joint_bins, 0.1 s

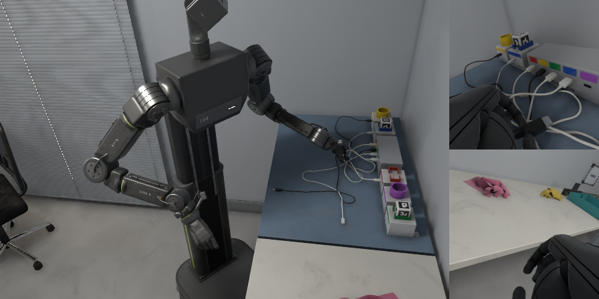R joints -31 42 -20 124 0 -41 64, 314 -196 106, 6 34 -94, 98 -17 0, 10, tips 14 23 91, 14 56 92, 5 37 62, -8 34 55, -18 33 50. L joints -31 20 19 101 -18 -66 123, 255 533 66, 40 18 -90, 40 -92 -1, 6, tips 15 -26 91, 15 -50 92, 6 -38 52, -9 -36 47, -18 -35 43. Torso joints 930. Base. Camera 1139 -626 1152, -69 43 -58, 58 81 -9

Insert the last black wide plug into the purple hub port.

128 128 128 128 128 128 128 33 128 128 128 128 128 128 128 128 128 128 128 128 128 128 128 142 127 129 116 122 121 134 0 128 127 127 128 129 127 128 128 128 128 128 128 128 128 128 128 128 128 128
